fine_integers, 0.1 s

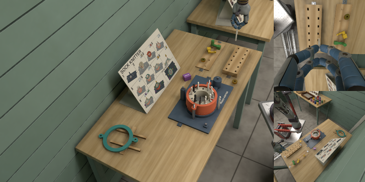R 429 -522 247, 0 0 -100, 84 -55 0, 0, tips 18 -7 145, 18 8 146, -18 5 145, -18 -5 145. Camera 1029 940 1335, 2 -69 -72, -99 8 -10
42923,-52214,24670,27590,14941,13,0,1842,-716,14546,1842,834,14572,-1842,466,14507,-1842,-503,14491

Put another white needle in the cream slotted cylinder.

47212,-47460,26634,27299,15509,54,0,1842,1497,13279,1842,-2439,12524,-1842,-2534,12501,-1842,2494,12493
